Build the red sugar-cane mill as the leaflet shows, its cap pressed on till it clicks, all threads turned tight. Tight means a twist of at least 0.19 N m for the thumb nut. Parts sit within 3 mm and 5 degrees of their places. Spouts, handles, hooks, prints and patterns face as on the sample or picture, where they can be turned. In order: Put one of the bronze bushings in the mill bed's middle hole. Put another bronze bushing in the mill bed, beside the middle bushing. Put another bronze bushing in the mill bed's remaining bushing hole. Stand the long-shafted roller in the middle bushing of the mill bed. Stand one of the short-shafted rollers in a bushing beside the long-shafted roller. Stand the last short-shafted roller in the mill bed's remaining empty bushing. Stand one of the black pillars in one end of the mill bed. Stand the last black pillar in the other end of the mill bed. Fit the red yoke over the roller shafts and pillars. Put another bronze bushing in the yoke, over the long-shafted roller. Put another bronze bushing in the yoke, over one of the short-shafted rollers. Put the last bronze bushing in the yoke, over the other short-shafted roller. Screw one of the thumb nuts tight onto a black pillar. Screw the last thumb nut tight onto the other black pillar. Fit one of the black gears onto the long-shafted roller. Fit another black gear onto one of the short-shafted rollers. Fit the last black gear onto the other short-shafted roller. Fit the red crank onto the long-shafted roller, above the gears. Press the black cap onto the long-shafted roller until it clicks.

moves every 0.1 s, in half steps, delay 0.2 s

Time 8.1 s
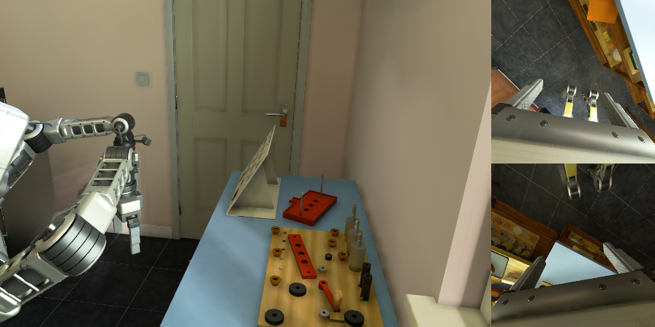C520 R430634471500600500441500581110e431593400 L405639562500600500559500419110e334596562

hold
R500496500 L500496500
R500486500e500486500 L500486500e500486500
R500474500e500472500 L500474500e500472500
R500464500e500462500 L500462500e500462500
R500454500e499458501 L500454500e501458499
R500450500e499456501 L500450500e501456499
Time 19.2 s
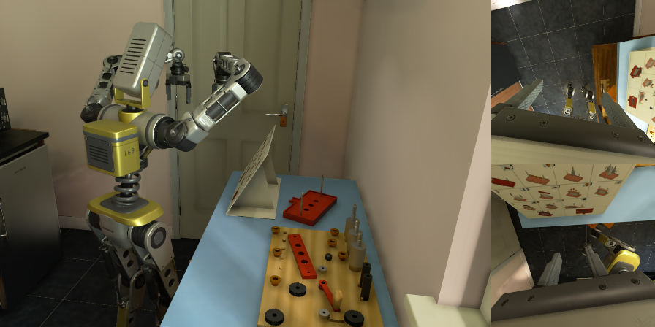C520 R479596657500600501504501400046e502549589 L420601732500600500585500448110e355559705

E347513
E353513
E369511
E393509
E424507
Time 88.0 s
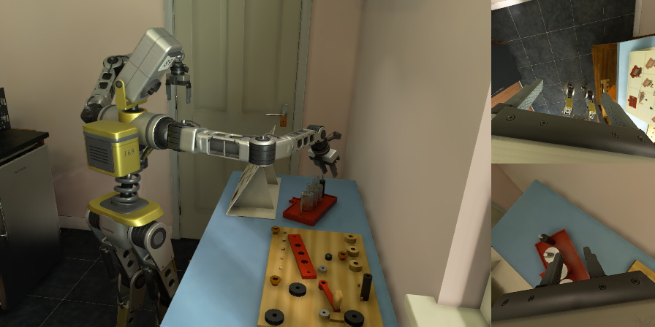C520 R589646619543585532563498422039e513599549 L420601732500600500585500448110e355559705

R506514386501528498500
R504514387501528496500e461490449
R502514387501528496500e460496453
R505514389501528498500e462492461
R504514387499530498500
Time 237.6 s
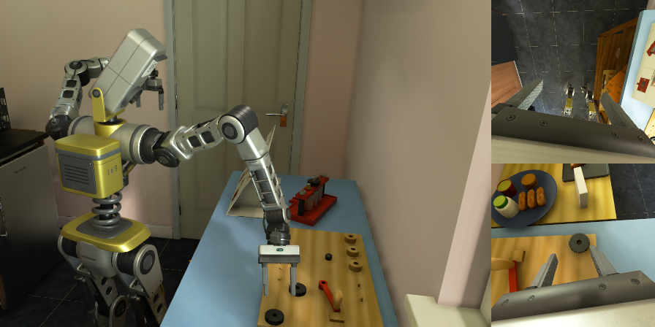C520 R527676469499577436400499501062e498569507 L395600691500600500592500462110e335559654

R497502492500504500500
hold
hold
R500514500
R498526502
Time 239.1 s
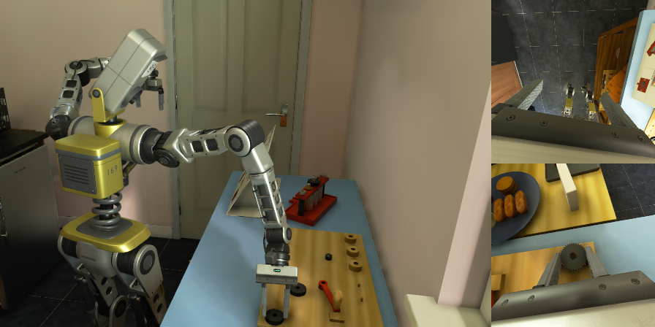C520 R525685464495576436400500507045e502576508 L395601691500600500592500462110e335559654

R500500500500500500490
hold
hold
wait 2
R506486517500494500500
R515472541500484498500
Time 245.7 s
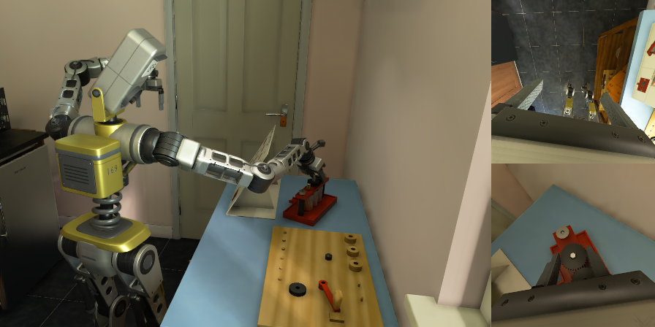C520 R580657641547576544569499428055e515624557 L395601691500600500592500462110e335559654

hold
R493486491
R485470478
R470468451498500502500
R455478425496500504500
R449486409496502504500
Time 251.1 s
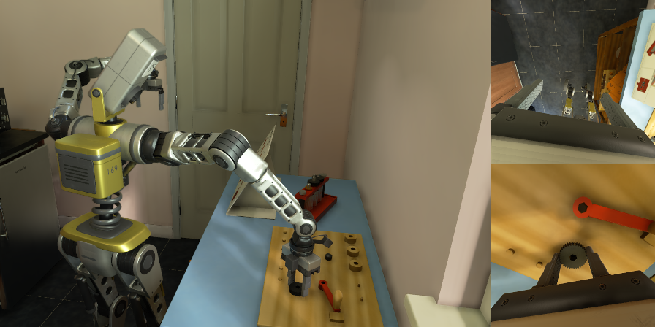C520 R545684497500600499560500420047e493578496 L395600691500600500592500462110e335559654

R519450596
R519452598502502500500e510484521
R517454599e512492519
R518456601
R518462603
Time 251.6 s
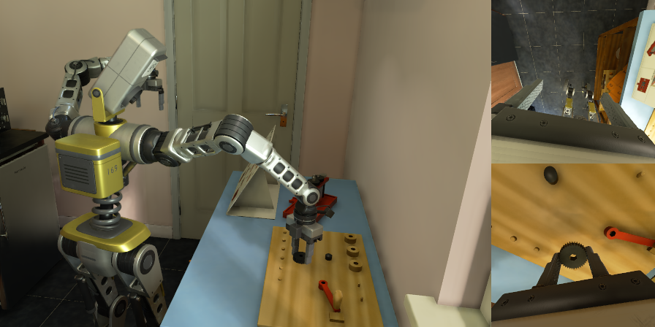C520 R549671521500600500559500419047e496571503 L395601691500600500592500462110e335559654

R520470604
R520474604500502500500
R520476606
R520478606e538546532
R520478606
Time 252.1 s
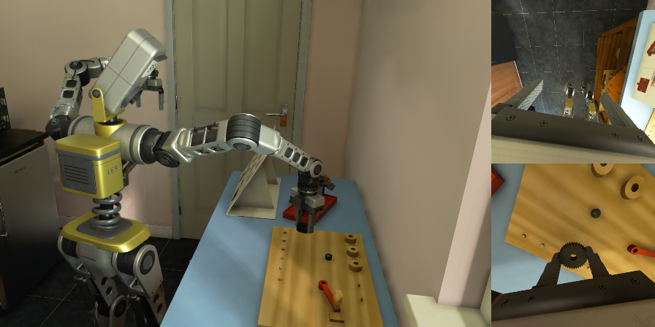C520 R554662550500600499558499419047e505574512 L395600691500600500592500462110e335559654

R520478608
R520478608
R522478608
R522480604502502498500e527642594
R520480606e516602619
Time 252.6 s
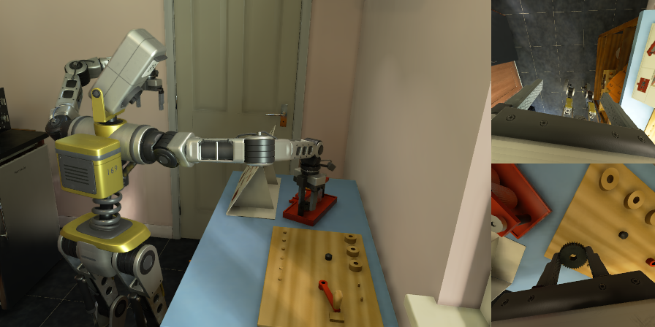C520 R560656579500600499558499419047e516600526 L395600691500600500592500462110e335559654

R521476610
R519482611500500500500
R518490607
R516496589
R513498565502500496500
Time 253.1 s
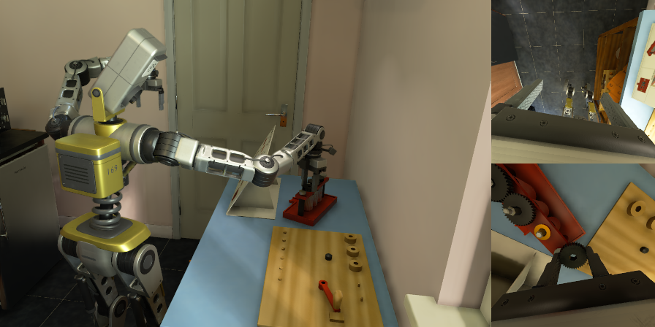C520 R565652608498600499556500417047e517614561 L395601691500600500592500462110e334559654

R510498533
hold
hold
R502498500
hold
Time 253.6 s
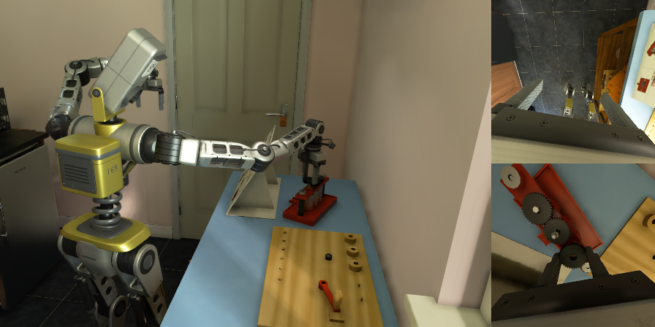C520 R567652619500600500556500417047e515611571 L395601691500600500592500462110e335559654

hold
R500500500
R498504500
R498508500
R498508500
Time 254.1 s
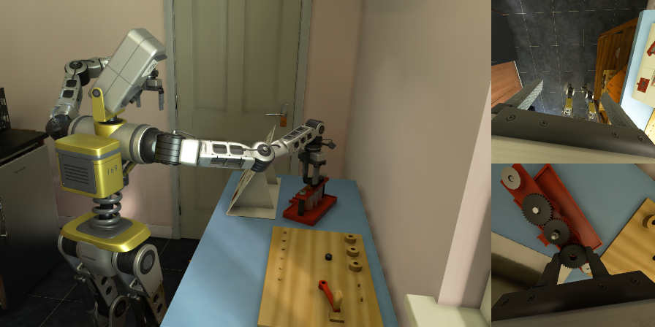C520 R567653620500600500556500417047e515612571 L395601691500600500592500462110e335559654

R498508500
R500508500
R500508500
R500508500
R500508500
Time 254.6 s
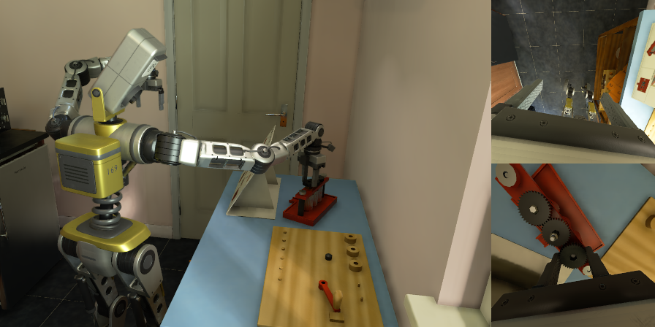C520 R567656620500600500556500417047e515613571 L395601691500600500592500462110e335559654

R500508500
R500508500
R500508500
R500508500
hold
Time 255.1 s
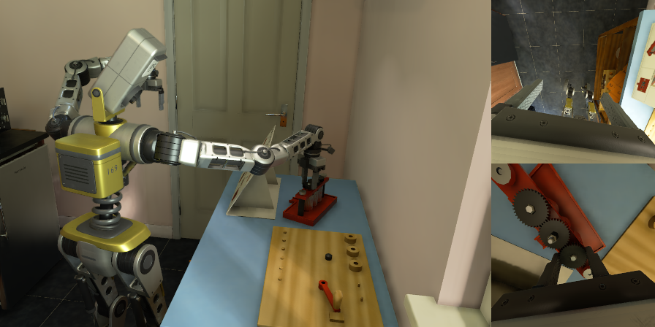C520 R567658619500600500556500417047e515614571 L395601691500600500592500462110e335559654

R500502500
hold
hold
R500500500
R502500500500500500510
R502500500500500500508
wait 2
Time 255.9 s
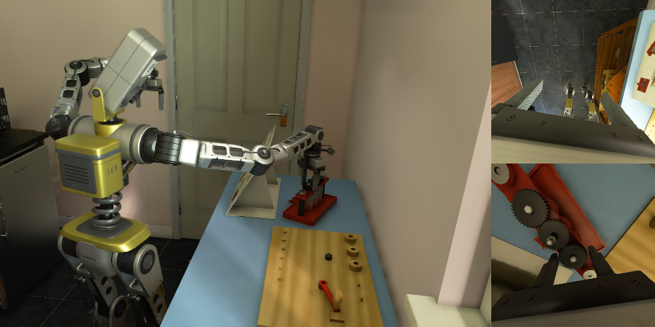C520 R567659619500600500556500417055e515614571 L395601691500600500592500462110e335559654

R500496500
R499476494
R502458482500498500476
R506470449500488500500
R511494416500478500500
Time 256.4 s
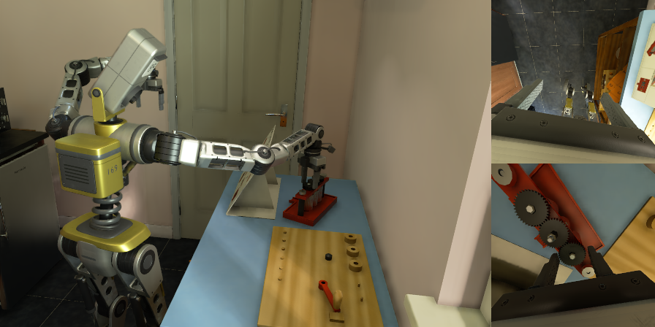C520 R567654618500600500557500418031e515612569 L395601691500600500592500462110e335559654

R513510400500474500500
R512518398500474502500
R510522396500474502500
R508522396500474500500
R506522397500474500500
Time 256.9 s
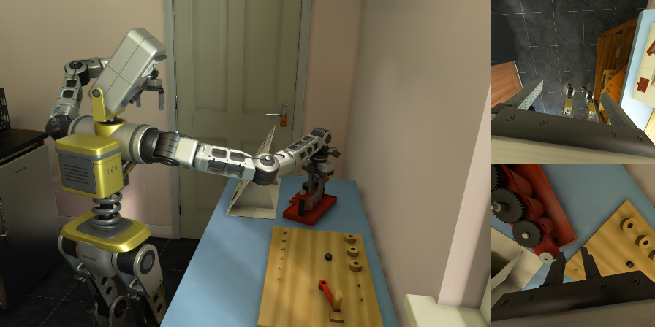C520 R570656592500600500574500433031e518613543 L395601691500600500592500462110e335559654

R504522397500474502500
R503520399500474502500
R501520399500476500500
R498522398500476500500
R498520396500476500500
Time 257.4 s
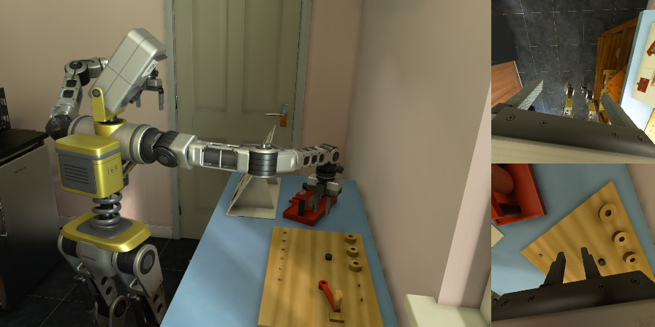C520 R572662564500600500588500453031e514592522 L395601691500600500592500462110e335559654

R496520396500476500500
R494522396500476502500
R492522396500474502500
R490522396500474500500
R488522397500476500500
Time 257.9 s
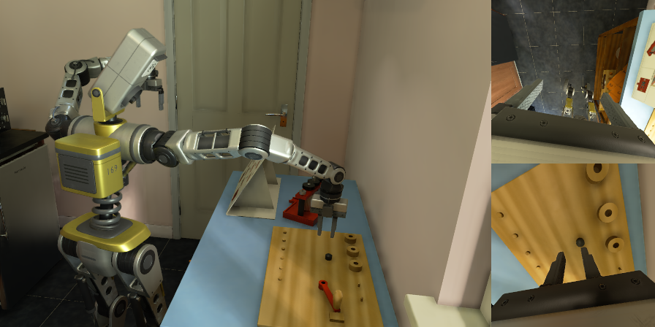C520 R570668535500600500597500475031e509580516 L395601691500600500592500462110e335559654

R488522397498474500500
R486522397498474500500
R486522397500474500500
R488522397500474500500
R491520400498474500500
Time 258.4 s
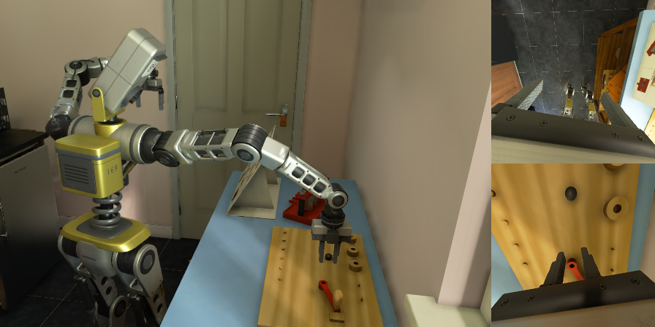C520 R567674507501600500600499498031e505581510 L395601691500600500592500462110e335559654

R493516418498480502500
R495512442498486502500
R499506470
R499502490500498500500
R500500500
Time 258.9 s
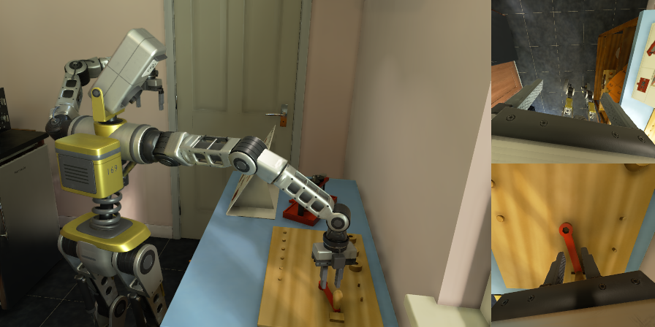C520 R566678488500600500599500514031e505588507 L395600691500600500592500462110e335559654

hold
R500502500
R500514500498496500500
R500528500498494500500
R500532500
R500528500
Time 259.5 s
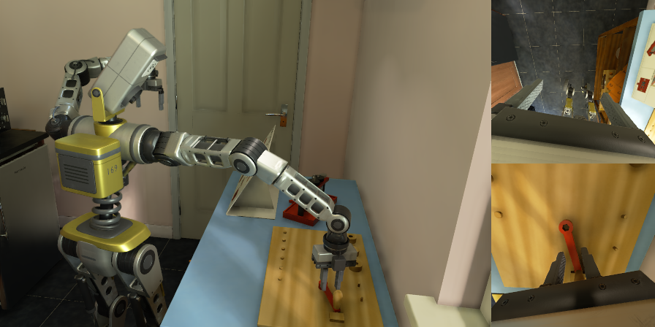C520 R566680488500600500599500516031e506590508 L395601691500600500592500462110e335559654

R500516500
hold
hold
R500500500500498500470
hold
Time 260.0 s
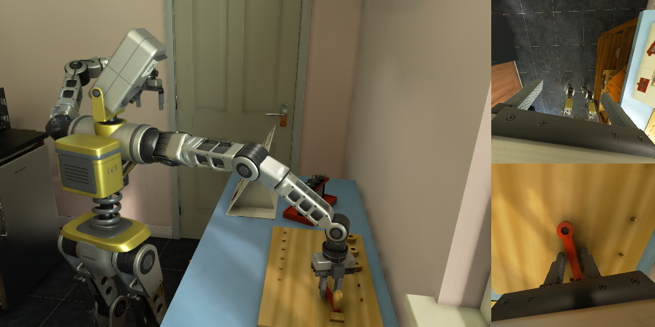C520 R566685488500600499599500517031e507593509 L395601691500600500592500462110e335559654

hold
hold
hold
hold
R498488518500504500500
R499474540500508500500
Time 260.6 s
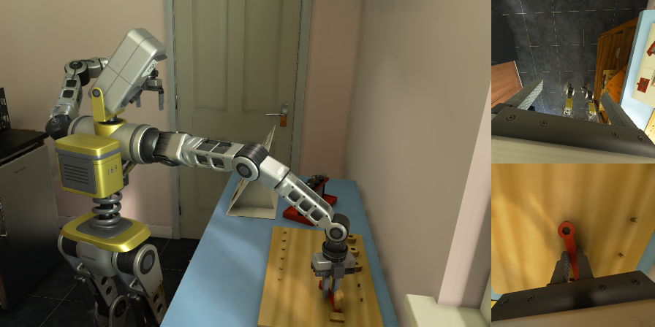C520 R566685488500600499598500518016e507593509 L395601691500600500592500462110e335559654

R502466566500510498500
R502464590500512500500e488458499
R501466600500516500500
R501468600502518500500
R501468600502516500500
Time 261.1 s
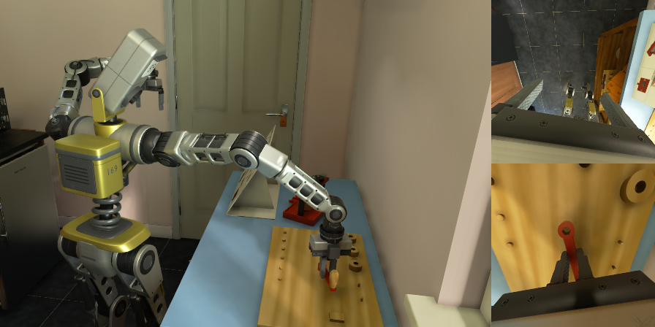C520 R566677507500600499600500507016e505582509 L395601691500600500592500462110e335559654

R501468600500516500500
R501468600500516500500
R501470600502516500500
R502470602502516500500
R502470602500516500500
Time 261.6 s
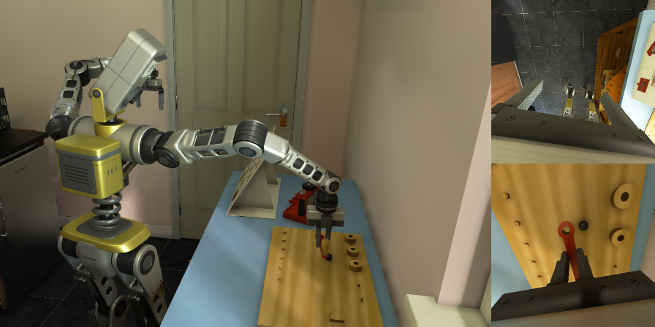C520 R566668534500600499600500492016e507578514 L395600691500600500592500462110e335559654

R501470600500516500500
R501470600502516500500
R502468602502516500500e523546522
R502468602500516500500e525572523
R502468602500516498500e528606533
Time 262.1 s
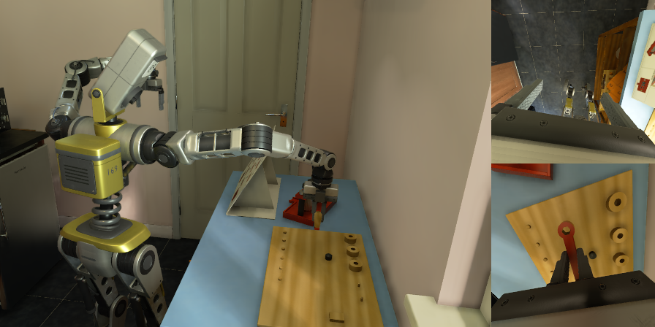C520 R566660562500600499597500477016e512584520 L395600691500600500592500462110e335559654

R503470598502516498500e522640554
R505470594502516500500e516628585
R503470594500516500500
R501468599500514498500
R501468600500514498500
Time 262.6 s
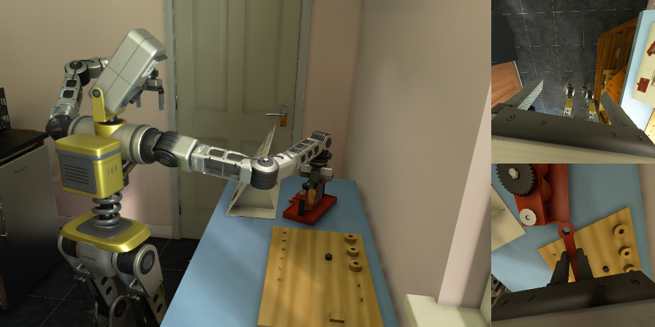C520 R567652589499600500593501462016e517613539 L395601691500600500592500462110e335559654

R501472600500516498500
R501476600500518498500
R502486584500514498500
R501494564500508498500
R502500536
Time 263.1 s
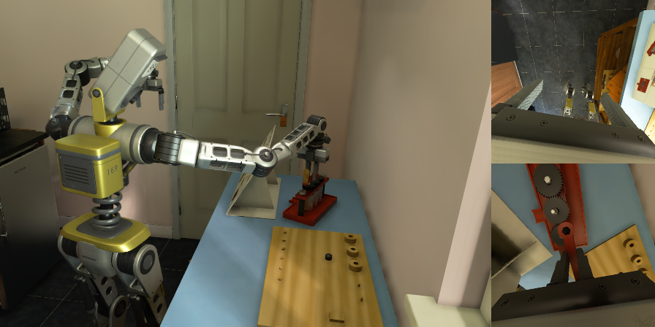C520 R567646615500600499586500449016e516611568 L395601691500600500592500462110e335559654

hold
hold
hold
hold
R498502500
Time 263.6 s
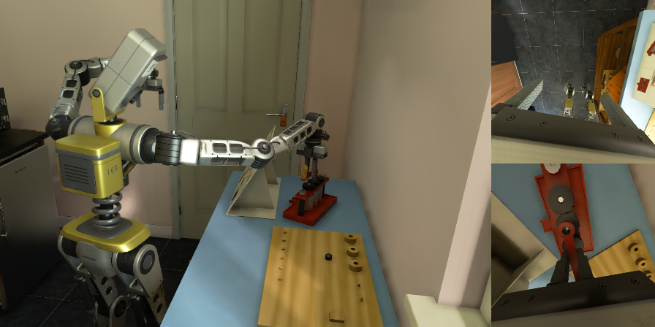C520 R567646620500600499585499448016e515609573 L395600691500600500592500462110e335559654

R498506498500502500500
R498510498
R500510500
R500510500
R498510500
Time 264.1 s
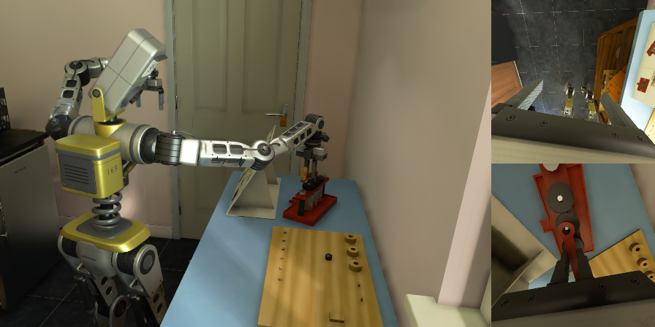C520 R567648620501600499585499447016e515610573 L395601691500600500592500462110e335559654

R498508500
R500508500
R500508500
R500510500
R500510500
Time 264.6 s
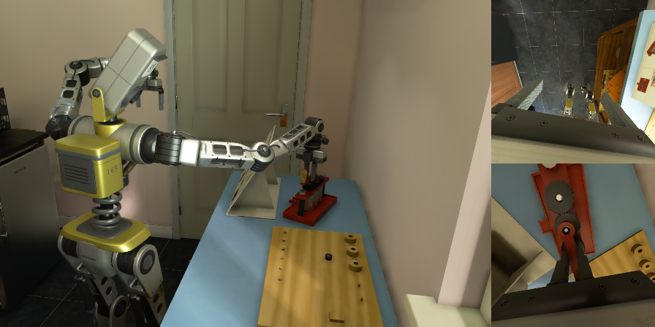C520 R567651620500600499585499447016e515612572 L395601691500600500592500462110e335559654

R498510500
R498508500
R500508498
R500506498
hold
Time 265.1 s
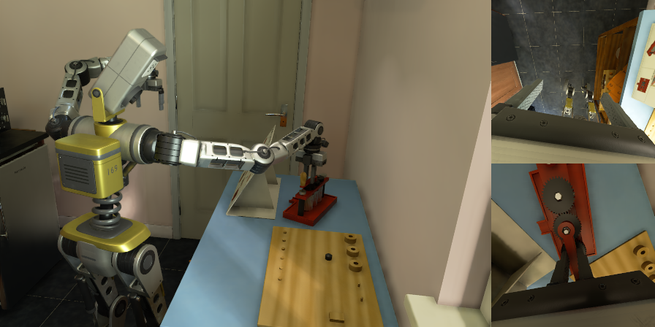C520 R567654620501600500585499447016e515613572 L395601691500600500592500462110e335559654

hold
R500502500
R500502500500500500513
hold
hold
R500498500
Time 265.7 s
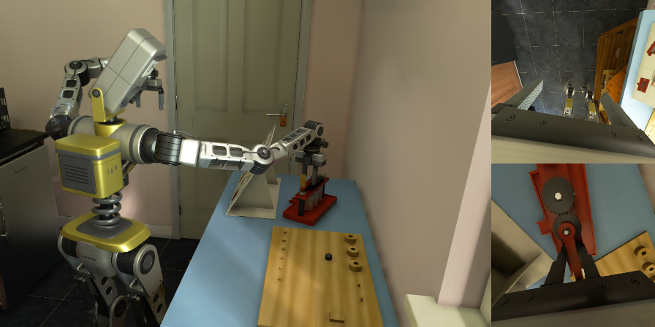C520 R567654620501600500585499447029e515614571 L395601691500600500592500462110e335559654

R500494498
R502482486500504500500
R509470469502510500508
R525478439504518498500
R539494415504526496500
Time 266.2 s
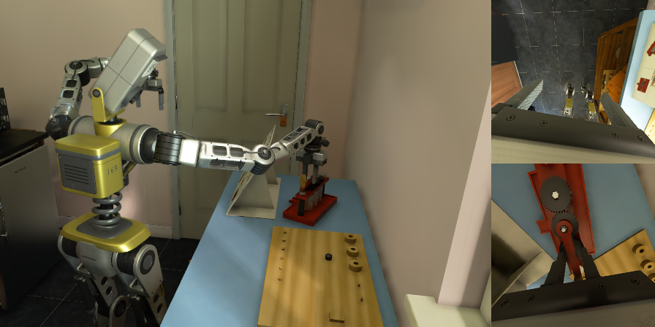C520 R568651616501600501583499444037e516613568 L395601691500600500592500462110e335559654

R539508401504530496500
R531512398504530496500e504512411
R516512393503530494500e500504391
R504510393503530494500e495468372
R491508402504524496500e487412367
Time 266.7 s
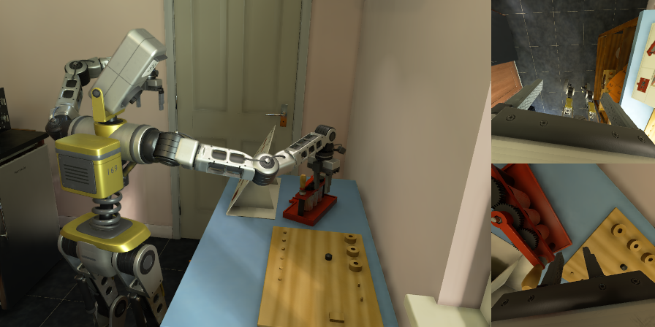C520 R576652590506600503565498424037e518614544 L395601691500600500592500462110e335559654

R482510415504520498500e478366392
R481522418504520498500e472360431
R488538409504522498500
R495552404504524498500
R502560407504526498500
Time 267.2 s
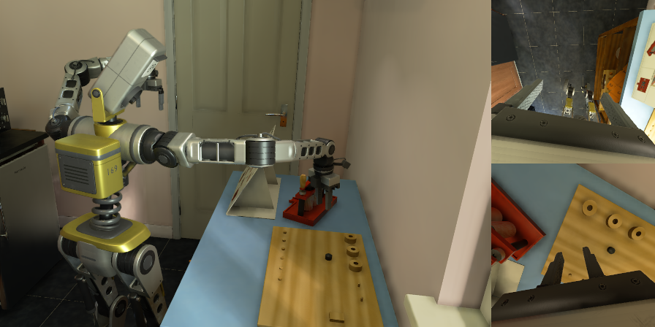C520 R573658565512599504547498412037e512585519 L395601691500600500592500462110e335559654

R504566413504526498500
R507568417504524496500
R506562427502520496500
R504548443502516498500
R502530464500510498500
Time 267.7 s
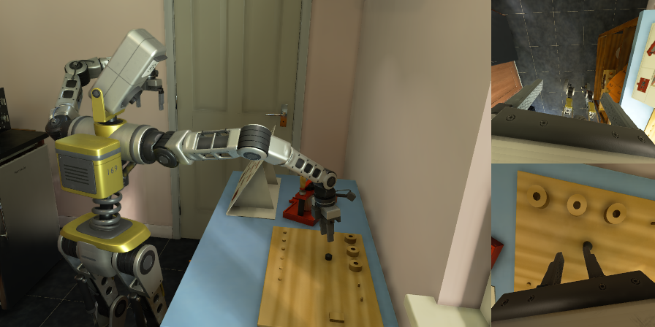C520 R574675542516599505526500403037e509582516 L395600691500600500592500462110e335559654

R500514486
hold
R500500500
hold
R502506500
R502520502
